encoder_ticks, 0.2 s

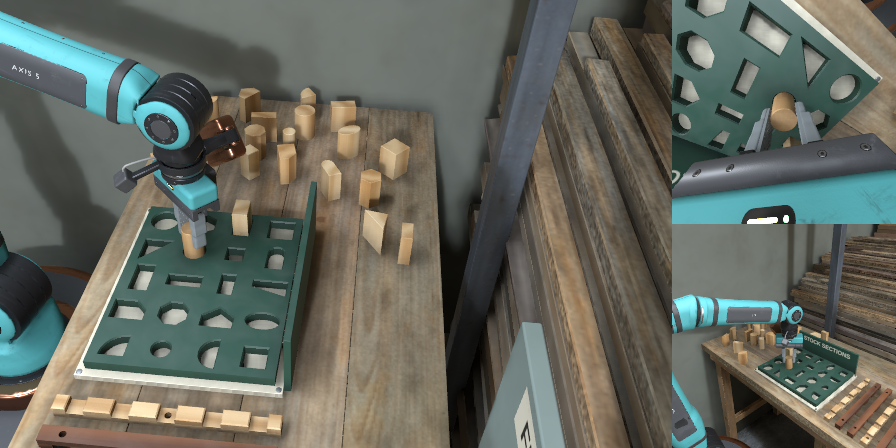R joints 12 -16 120 0 76 -55, 472 -87 65, 0 0 -100, -68 74 0, 32. Camera 695 -863 791, 0 75 -67, 100 3 4
2185,1860,3413,2049,2916,1428,32

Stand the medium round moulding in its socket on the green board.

2184,1861,3420,2049,2907,1429,0
